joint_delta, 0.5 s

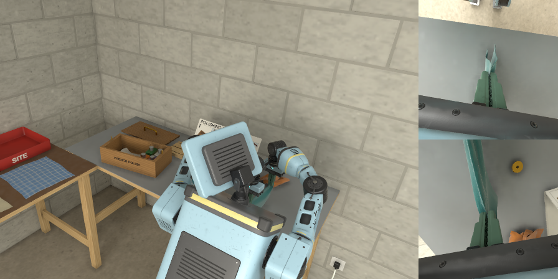R joints 142 0 -97 60 111 -93 65, 573 29 141, 1 0 -100, 10 99 0, 2. L joints 143 24 -85 119 113 -92 90, 367 54 140, 0 0 -100, 10 99 0, 2. Torso joints 327. Base. Camera -804 -409 1137, 75 45 -48, 54 -84 6

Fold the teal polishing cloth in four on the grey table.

R476539494563479534519503 L476473475507462522524502 B500500500
